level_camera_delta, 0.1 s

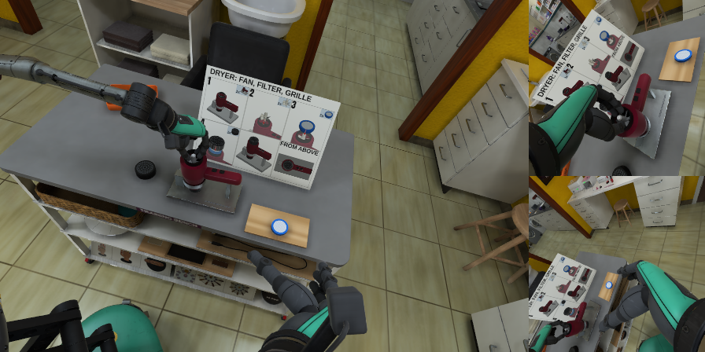R 102 381 138, -23 50 83, 92 39 2, 96, tips 15 -12 123, 21 106 124, 4 106 125, -13 107 122, -28 104 102. L -95 588 501, -1 100 0, -80 -1 -60, 15, tips 14 -32 124, 24 -61 125, 7 -63 125, -10 -43 57, -22 -41 52. Base. Camera 760, 13 79 60, 99 -16 0

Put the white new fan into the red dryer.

R501500501 L501484501500500500511t499506502i500498500m500492502r500500500l500500500 B500500500
